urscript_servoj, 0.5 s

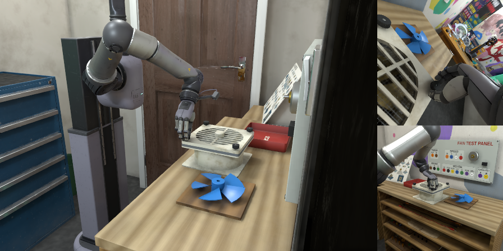R joints 134 31 42 117 -81 -90 154, 426 -173 110, 0 0 -100, 5 -100 0, 27, tips 12 19 104, 20 59 105, 5 59 105, -8 34 56. Torso joints 701. Base. Camera 803 -1007 463, -38 86 -33, 91 41 0
servoj([2.3365, 0.5459, 0.7317, 2.0418, -1.4069, -1.5784, 2.6825])
rq_move(170)
set_thumb([0.012, 0.019, 0.104])
set_index([0.020, 0.059, 0.105])
set_middle([0.005, 0.059, 0.105])
set_ring([-0.008, 0.034, 0.056])
set_torso([0.701])
set_base([0.000, 0.000, 0.0000])

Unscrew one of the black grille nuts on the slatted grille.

servoj([2.3768, 0.5856, 0.7129, 2.1322, -1.5257, -1.5149, 2.5513])
rq_move(210)
set_thumb([0.012, 0.026, 0.104])
set_index([0.020, 0.052, 0.105])
set_middle([0.005, 0.052, 0.105])
set_base([0.000, 0.000, 0.0001])
